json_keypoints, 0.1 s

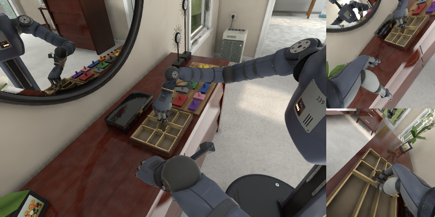R 601 -146 839, 4 3 -100, 35 94 4, 1, tips 15 39 125, 24 55 126, 7 56 126, -10 43 56, -22 42 51. L 539 226 951, 0 0 -100, -77 64 0, 96, tips 15 12 123, 21 -106 124, 4 -106 125, -13 -107 122, -28 -104 102. Base. Camera 443 475 1461, 19 -73 -65, -98 -18 -9
{"right": {"points": [596.5, -150.0, 958.4, 597.5, -155.7, 838.1, 604.7, -136.3, 839.0], "thumb": [15.2, 39.4, 125.1], "index": [24.0, 54.6, 125.9], "middle": [6.8, 55.5, 125.5], "ring": [-10.0, 43.5, 55.7], "little": [-22.0, 42.4, 51.0]}, "left": {"points": [538.6, 225.3, 1071.2, 494.2, 262.7, 951.2, 583.4, 188.6, 951.2], "thumb": [15.0, 12.0, 123.1], "index": [21.1, -105.7, 124.2], "middle": [4.0, -106.2, 125.3], "ring": [-12.6, -106.9, 121.5], "little": [-28.2, -104.4, 102.2]}, "base": [0.0, 0.0, 0.000]}

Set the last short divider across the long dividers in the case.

{"right": {"points": [599.1, -150.5, 951.2, 598.2, -155.7, 830.9, 605.1, -136.9, 831.7], "thumb": [16.6, 50.5, 121.4], "index": [23.3, 48.9, 123.6], "middle": [5.9, 51.1, 123.3], "ring": [-10.1, 42.9, 55.9], "little": [-21.5, 41.9, 51.3]}, "left": {"points": [538.7, 225.2, 1071.2, 494.3, 262.6, 951.2, 583.5, 188.5, 951.1]}}
